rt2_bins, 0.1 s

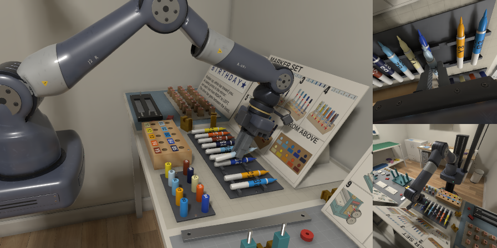R 590 -41 55, -39 -1 -92, 3 -100 0, 14. Base. Camera 247 -653 441, 27 87 -41, 96 -29 2

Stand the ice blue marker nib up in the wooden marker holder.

0 124 140 132 130 114 132 255 128 128 128
